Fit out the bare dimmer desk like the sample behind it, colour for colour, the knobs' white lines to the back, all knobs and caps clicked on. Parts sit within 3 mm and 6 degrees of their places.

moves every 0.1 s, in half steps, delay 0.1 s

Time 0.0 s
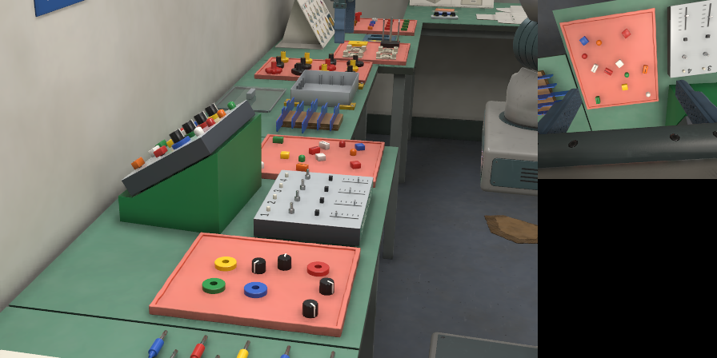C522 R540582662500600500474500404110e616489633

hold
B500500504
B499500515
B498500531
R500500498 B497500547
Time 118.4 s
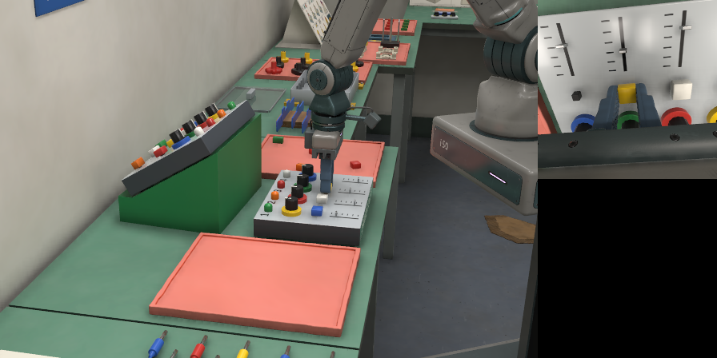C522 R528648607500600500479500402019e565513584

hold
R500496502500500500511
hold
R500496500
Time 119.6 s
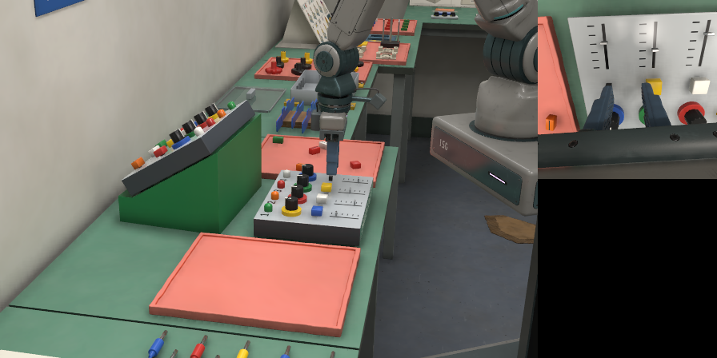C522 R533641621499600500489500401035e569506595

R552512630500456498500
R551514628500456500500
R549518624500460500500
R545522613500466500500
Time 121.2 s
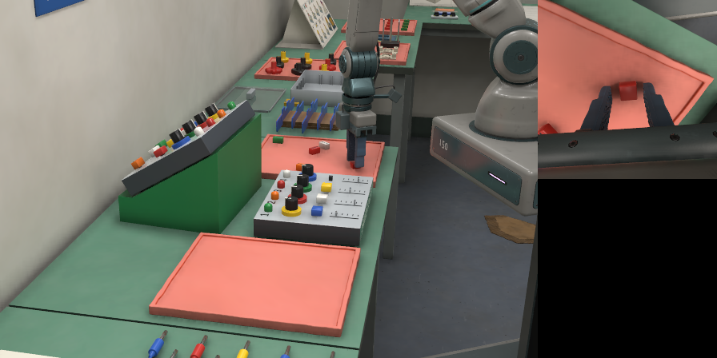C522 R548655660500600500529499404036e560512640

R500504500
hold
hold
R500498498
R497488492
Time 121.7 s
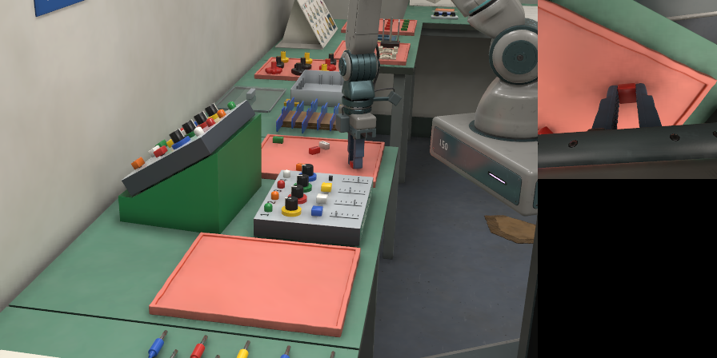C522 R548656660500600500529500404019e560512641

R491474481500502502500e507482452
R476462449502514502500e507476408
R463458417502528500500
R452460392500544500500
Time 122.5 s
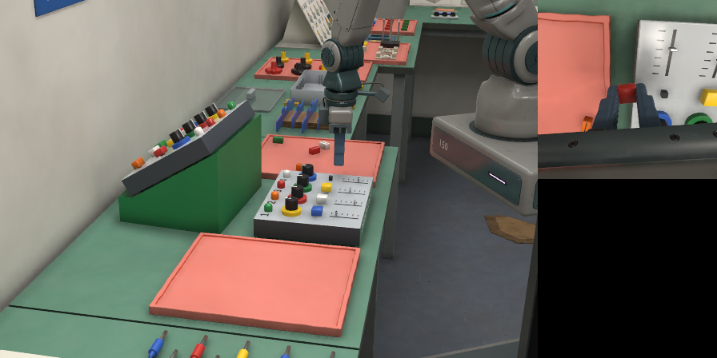C522 R534643628500600500485500401019e565507598

R479504455500514500500
R491506481
hold
hold
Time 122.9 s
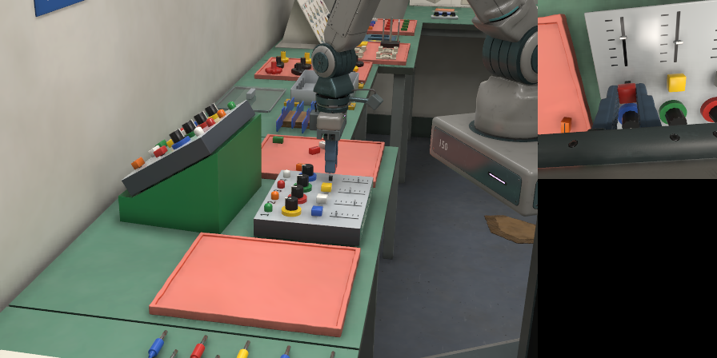C522 R531644622500600500479500402019e565509593

R500500500
hold
R500504500
R500510500
R500514502
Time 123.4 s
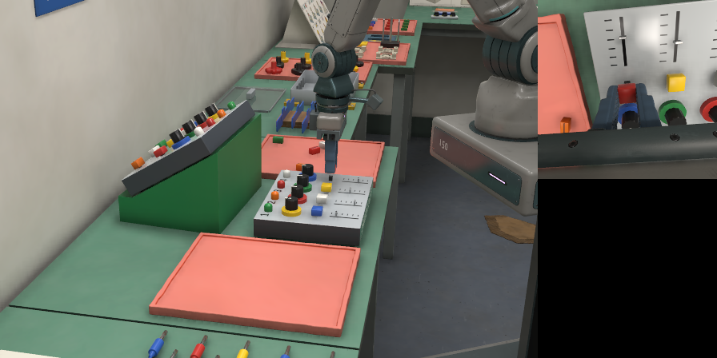C522 R531644622500600500479500402019e565509593

R500514502
R500512500
R500514498
R500518500
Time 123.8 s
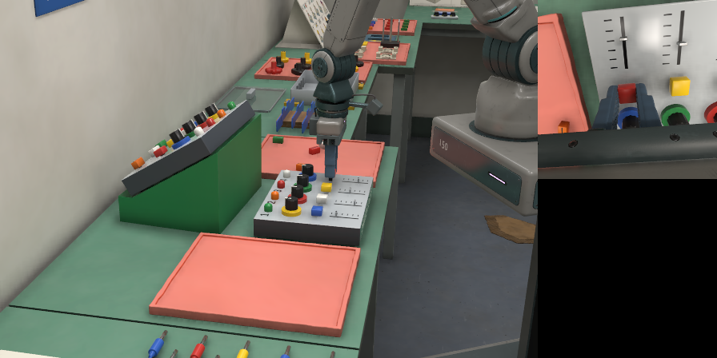C522 R531647622501600500479500402019e563511594

R500526502
R500524502
R500524502
R500516502
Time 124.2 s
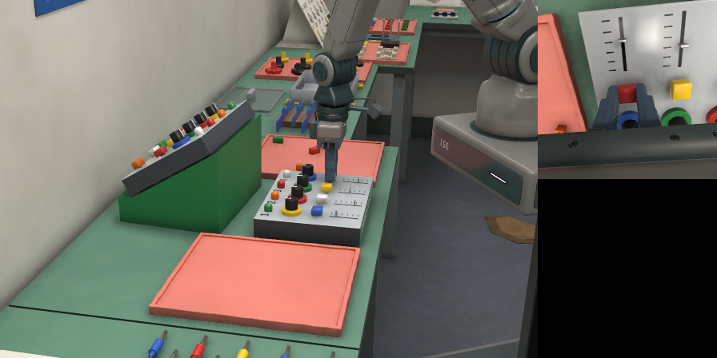C522 R531648622500600500479500402019e561511595

R500504502
R500496502500502500500
hold
hold
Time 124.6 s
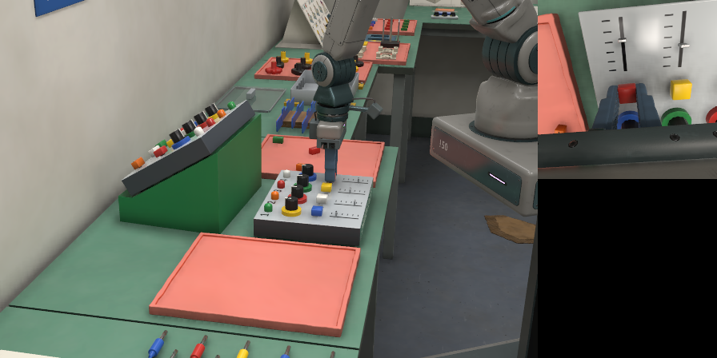C522 R531648622500600499478499402019e562511596

R500496502502500500511
hold
hold
hold
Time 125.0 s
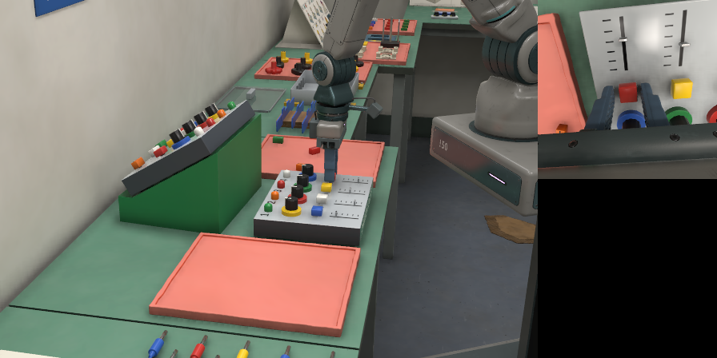C522 R531648622500600500478500402030e562511595

R500498500
R500486500
R499472508
R497466537500504500500e515484506
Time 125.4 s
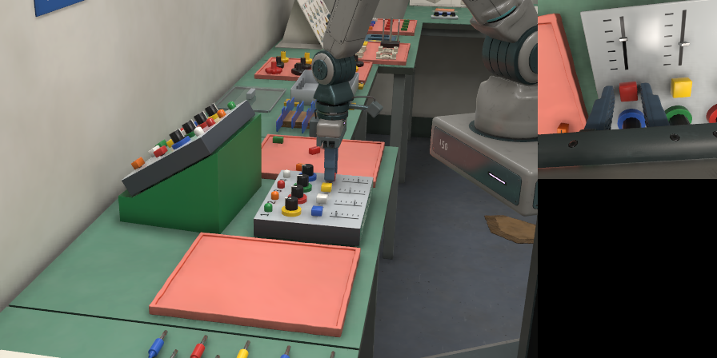C522 R531646622500600500478500402030e564509595

R495468572500512500507e502490524
R491482602500528500500e480504541
R489498619500542500512e463518552
R491510627500550500500e450530556
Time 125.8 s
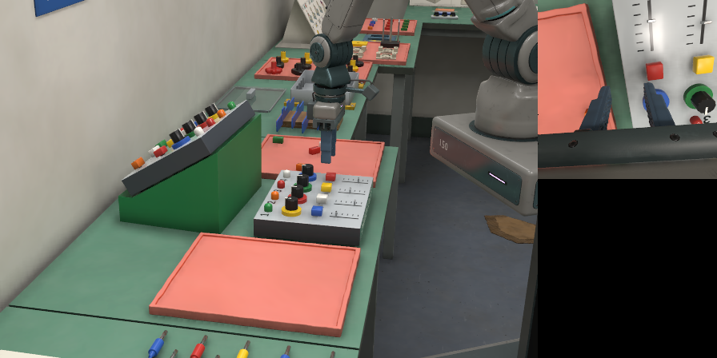C522 R530641637500600500466500406042e561510602

R491512629500552500500e448536558
R491512627500552500500e448540560
R491514627500550502500e453544562
R489518619502542502500e455546563
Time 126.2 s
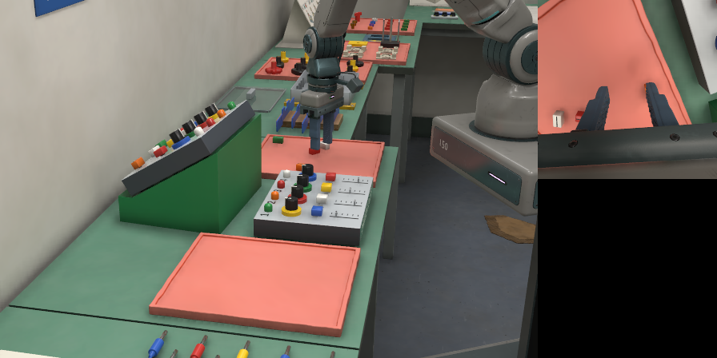C522 R528643663500600499435500424042e551518614

R492520606502532500500e461546562
R493520576500518500500e473536549
R497520545500508500500
R498512516
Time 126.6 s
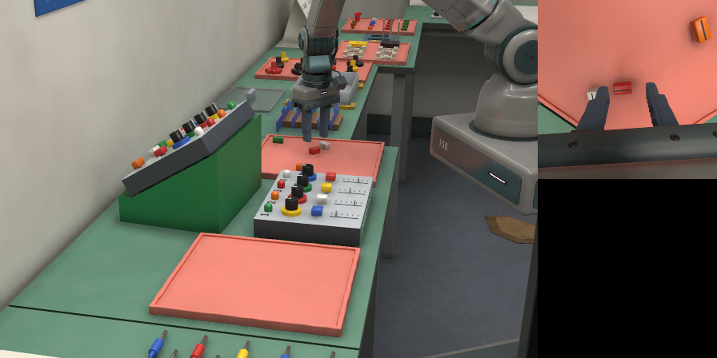C522 R527647682500600500421500438042e545526624

hold
R500500500
hold
hold
R502514500
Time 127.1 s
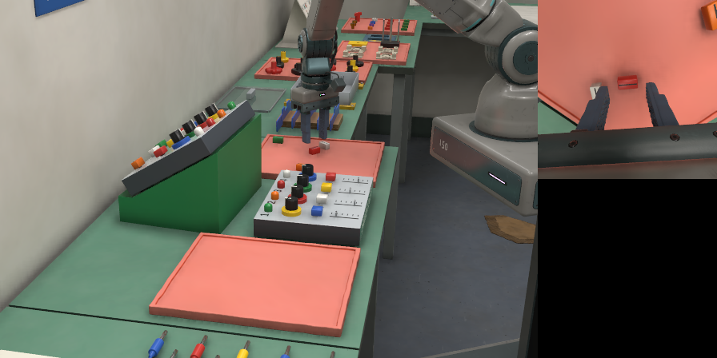C522 R527648683500600500421500438042e544526625

R502526498
R502534498
R500530500
R500522500
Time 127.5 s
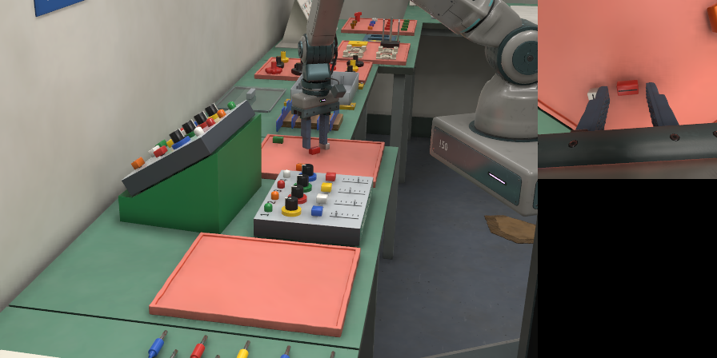C522 R527653683500600500421500438042e542529627

R500514500500500500460
R500506500500498500460
R500502500500498500460
hold
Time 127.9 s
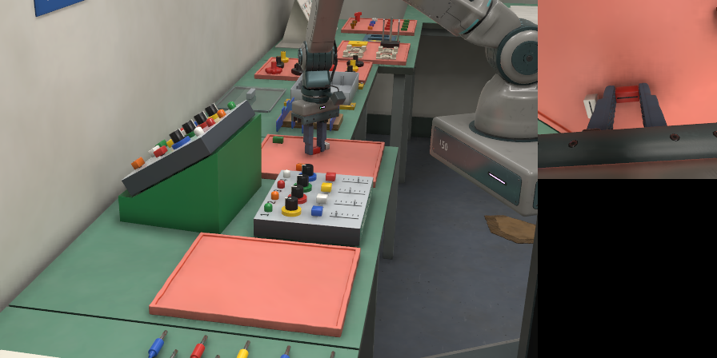C522 R527656683500600500422500438025e542530627

R500496500
R500482498
R501464492
R502444461
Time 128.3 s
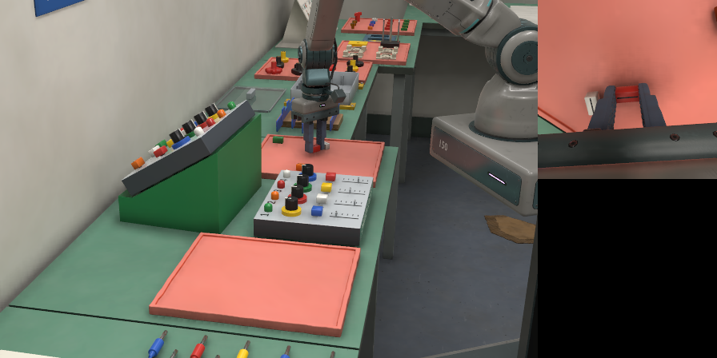C522 R527653683500600500422500438025e543528626

R504434429500496500500
R504446392500488500500e546442414
R505466372500480500500e547452410
R504482362500474500500e548460414
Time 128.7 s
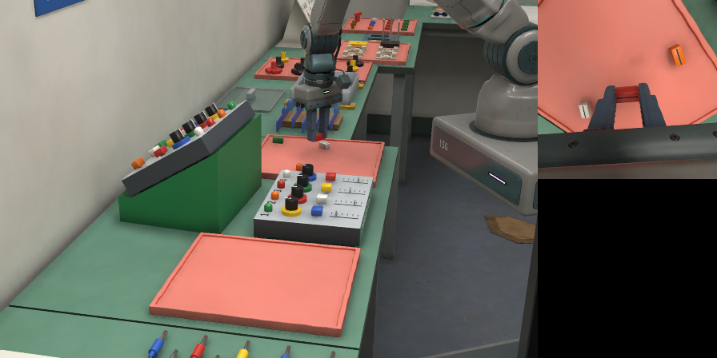C522 R527642663500600500426500432025e552517611

R506488362500470500500e551464422
R506490364500468498500
R506490362500468498500
R503490360500468500500
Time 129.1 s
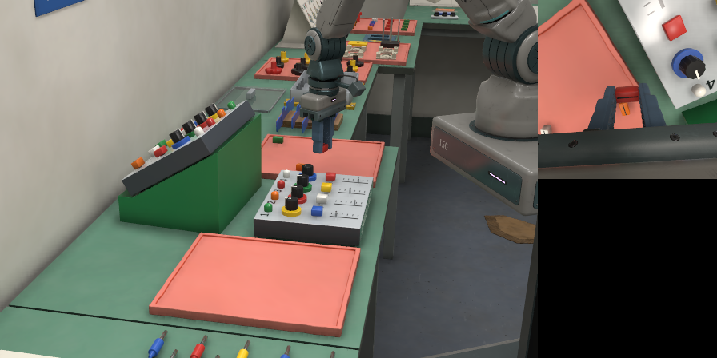C522 R528640636500600501443501418025e563510595

R505490360498468500500
R506490362498468500500e557488433
R504490362498468500500
R504490362500468500500
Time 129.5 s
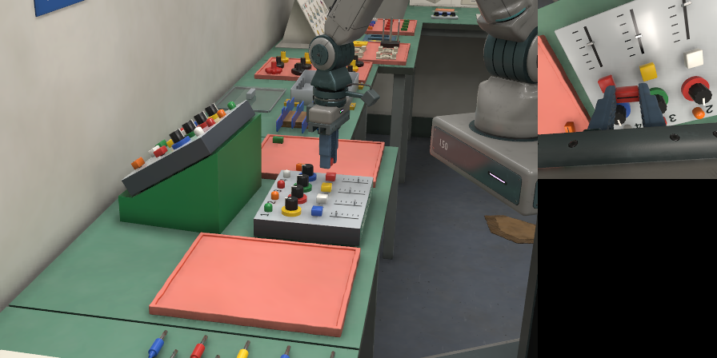C522 R529638607500600500462500407025e574508582

R504492362500472500500
R505504370500478500500
R505516384498486500500
R503528423e508526456
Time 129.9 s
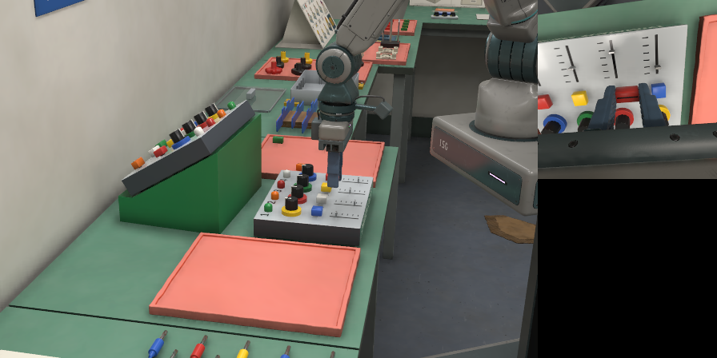C522 R530638581500600501478500402025e583509570

R500532462e494526471
R498524488500500500500e488516488
Re494506499
hold
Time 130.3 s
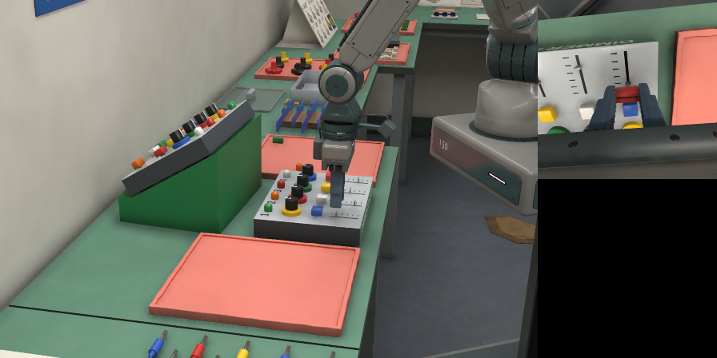C522 R530643576500600500479500402025e582513566

hold
hold
R500510500
R502518498
R500520498
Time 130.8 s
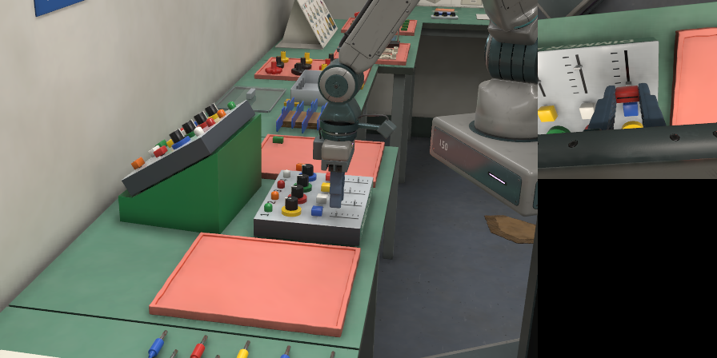C522 R530644576500600500478500402025e581514566

R500514500
R500514500
R500516500
R500524500
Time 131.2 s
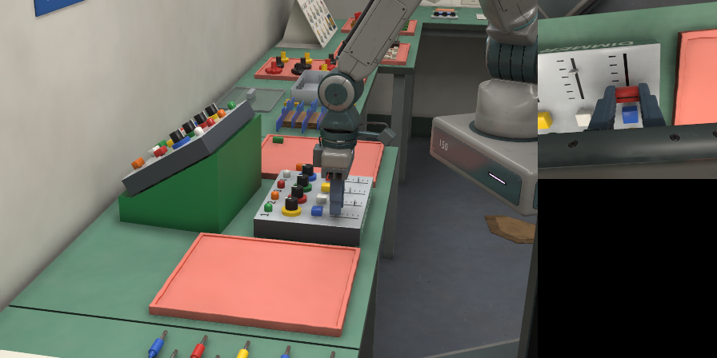C522 R530647575500600500478500402025e578516565

R500526500
R500524502
R500522502
R500510502
